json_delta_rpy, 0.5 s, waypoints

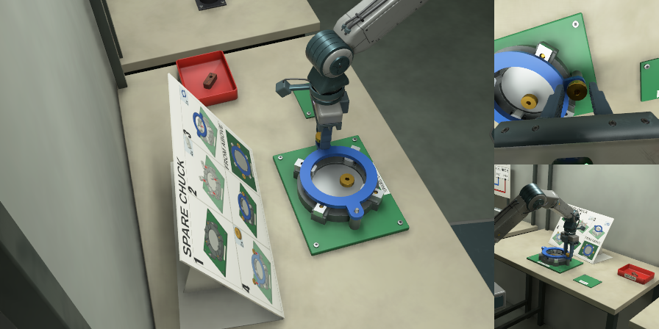R 609 -34 81, 0 0 -100, 1 -100 0, 38. Base. Camera 781 741 938, 0 -64 -77, -100 8 -6

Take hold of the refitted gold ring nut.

{"arm": {"position": {"x": 0.3, "y": 0.4, "z": -0.1}, "rotation": {"roll": 0.4, "pitch": -0.1, "yaw": -11.4}, "grip": 0.00}, "base": {"forward": 0.2, "left": 0.0, "turn_left": 0.0}}
